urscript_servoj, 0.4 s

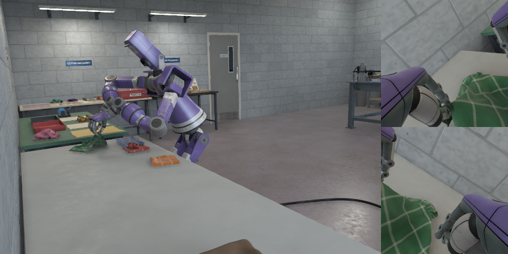R joints 126 50 -123 127 25 -60 103, 501 -135 891, 16 9 -98, 99 2 16, 0, tips 14 52 116, 23 49 125, 3 53 124, -13 56 122. L joints 61 27 -45 121 15 -82 40, 521 41 907, 22 -6 -97, -94 26 -22, 0, tips 16 -43 123, 22 -55 125, 4 -52 124, -13 -49 122. Torso joints 414. Base. Camera 905 1916 1257, -47 -86 -18, -87 48 -5
servoj([2.1932, 0.8767, -2.1531, 2.2194, 0.4361, -1.0547, 1.8053]) # right
rq_move(255) # right
set_thumb([0.014, 0.052, 0.116]) # right
set_index([0.023, 0.049, 0.125]) # right
set_middle([0.003, 0.053, 0.124]) # right
set_ring([-0.013, 0.056, 0.122]) # right
servoj([1.0708, 0.4687, -0.7857, 2.1127, 0.2557, -1.4344, 0.7038]) # left
rq_move(255) # left
set_thumb([0.016, -0.043, 0.123]) # left
set_index([0.022, -0.055, 0.125]) # left
set_middle([0.004, -0.052, 0.124]) # left
set_ring([-0.013, -0.049, 0.122]) # left
set_torso([0.414])
set_base([0.000, 0.000, 0.0000])

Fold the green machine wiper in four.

servoj([2.1556, 1.0778, -2.0982, 2.2804, 0.3631, -0.8972, 1.8933]) # right
rq_move(218) # right
set_thumb([0.013, 0.032, 0.122]) # right
set_index([0.025, 0.063, 0.128]) # right
set_middle([0.004, 0.061, 0.125]) # right
set_ring([-0.013, 0.062, 0.122]) # right
servoj([1.0951, 0.4560, -0.7674, 2.1809, 0.2171, -1.4916, 0.7252]) # left
set_thumb([0.020, -0.071, 0.107]) # left
set_index([0.019, -0.035, 0.116]) # left
set_middle([0.004, -0.045, 0.120]) # left
